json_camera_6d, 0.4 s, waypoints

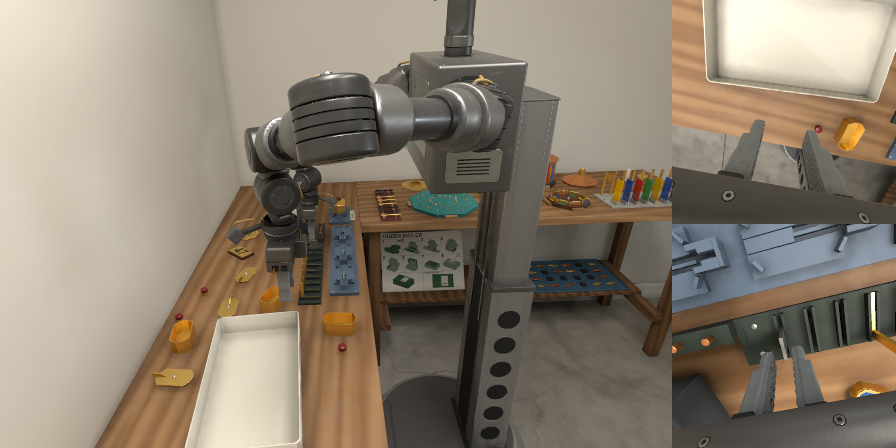R -86 38 1514, 4 90 44, 0 44 -90, 18. L -97 128 844, 4 90 44, 1 -44 90, 40. Base. Camera 762, -4 -90 -43
{"right": {"position": [-0.086, 0.038, 1.514], "rotation": [0.999, -0.040, -0.020, 0.000, 0.440, -0.898], "gripper": 0.018}, "left": {"position": [-0.097, 0.128, 0.844], "rotation": [-0.999, 0.030, 0.025, 0.010, -0.436, 0.900], "gripper": 0.040}, "base": [0.000, 0.000, 0.000]}

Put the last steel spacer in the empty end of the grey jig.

{"right": {"position": [-0.085, 0.062, 1.525], "rotation": [0.999, -0.040, -0.019, 0.000, 0.440, -0.898], "gripper": 0.018}, "left": {"position": [-0.097, 0.128, 0.844], "rotation": [-0.999, 0.030, 0.025, 0.010, -0.436, 0.900], "gripper": 0.040}, "base": [0.000, 0.000, 0.000]}
